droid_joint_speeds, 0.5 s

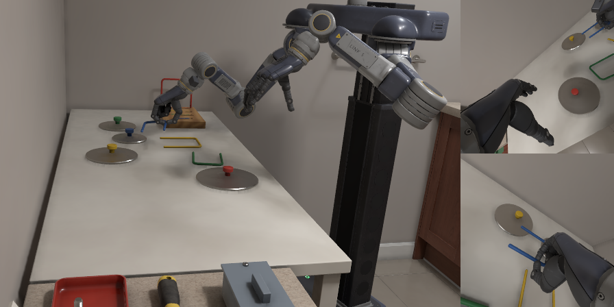R joints 38 41 -53 96 7 -93 45, 558 -255 81, 2 -1 -100, 89 -46 2, 0, tips 18 38 105, 19 53 108, 6 45 63, -10 43 56, -22 42 51. L joints 56 79 -62 117 69 -91 34, 455 183 237, 0 0 -100, -95 30 0, 96, tips 15 12 123, 21 -106 124, 4 -106 125, -13 -107 122, -28 -104 102. Torso joints 584. Base. Camera 1179 1227 487, -49 -82 -29, -87 49 7

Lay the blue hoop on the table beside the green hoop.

[-0.54, 0.10, -0.08, -0.26, -0.05, 0.07, 0.31, 0.99, 0.000, 0.000, 0.000, 0.001, 0.000, -0.004, 0.000, 0.000, 0.000, 0.000, 0.000, 0.000, 0.000, 0.000, 0.000, 0.00, 0.00, 0.00, 0.00, 0.00, 0.00, 0.00, 0.00, 0.000, 0.000, 0.000, 0.000, 0.000, 0.000, 0.000, 0.000, 0.000, 0.000, 0.000, 0.000, 0.000, 0.000, 0.000, 0.001, 0.000, 0.000, 0.000]
